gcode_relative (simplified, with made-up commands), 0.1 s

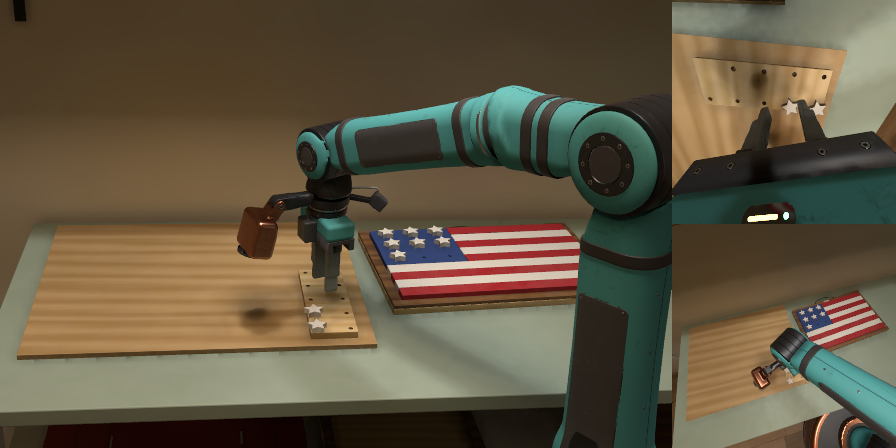R 429 422 83, 1 -1 -100, -81 -58 0, 38. Camera -910 201 823, 89 14 -43, 17 -98 5

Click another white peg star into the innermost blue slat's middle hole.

G91 G1 X-1.6 Y0.4 Z-6.4
